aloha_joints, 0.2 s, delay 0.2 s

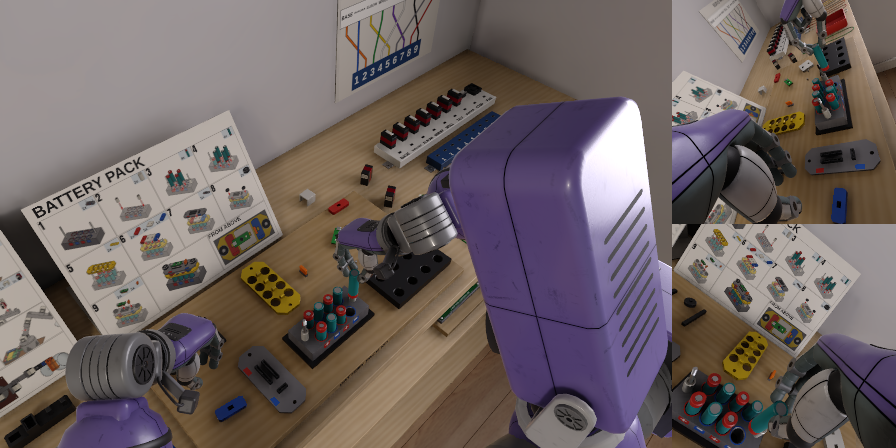R joints 116 44 -78 131 59 -95 82, 461 -91 173, 0 -1 -100, 100 1 0, 11, tips 15 34 124, 24 61 125, 7 59 124, -10 43 56. L joints 80 52 -27 108 89 -90 -20, 487 208 184, 0 0 -100, -46 89 0, 19, tips 15 -30 124, 24 -63 125, 6 -64 125, -10 -40 66. Torso joints 411. Base. Camera 108 333 889, 47 -49 -73, -70 -71 3
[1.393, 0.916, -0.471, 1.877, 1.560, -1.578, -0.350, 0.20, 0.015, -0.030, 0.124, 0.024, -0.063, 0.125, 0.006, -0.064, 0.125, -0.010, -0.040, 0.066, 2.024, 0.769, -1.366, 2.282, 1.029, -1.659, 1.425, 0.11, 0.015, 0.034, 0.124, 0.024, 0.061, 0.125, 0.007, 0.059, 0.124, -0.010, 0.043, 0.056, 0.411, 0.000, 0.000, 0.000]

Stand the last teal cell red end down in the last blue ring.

[1.392, 0.916, -0.470, 1.877, 1.561, -1.577, -0.351, 0.20, 0.015, -0.030, 0.124, 0.024, -0.063, 0.125, 0.006, -0.064, 0.125, -0.010, -0.040, 0.066, 1.941, 0.757, -1.422, 2.290, 0.908, -1.629, 1.463, 0.00, 0.017, 0.044, 0.121, 0.023, 0.055, 0.123, 0.006, 0.056, 0.123, -0.010, 0.042, 0.056, 0.411, 0.000, 0.000, 0.000]
